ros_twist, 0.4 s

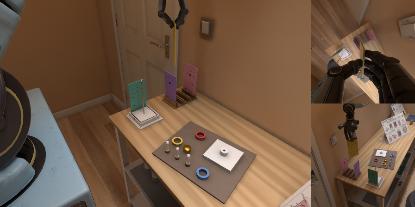R 761 411 1248, 10 -7 -99, 82 -56 12, 0, tips 0 -12 175, 30 9 177, 0 9 178, -30 10 178. Base. Camera 158 -308 1474, 46 68 -57, 81 -58 -3

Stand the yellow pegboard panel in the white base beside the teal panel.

twist: {linear: {x: -0.060, y: -0.007, z: 0.000}, angular: {x: -0.02, y: 0.00, z: -1.22}}
gripper: {position: 0.000}
thumb: {thumb_x: 0.000, thumb_y: 0.000, thumb_z: 0.000}
index: {index_x: 0.000, index_y: 0.000, index_z: 0.000}
middle: {middle_x: 0.000, middle_y: 0.000, middle_z: 0.000}
ring: {ring_x: 0.000, ring_y: 0.000, ring_z: 0.000}
cmd_vel: {linear: {x: 0.000, y: 0.000}, angular: {z: 0.000}}
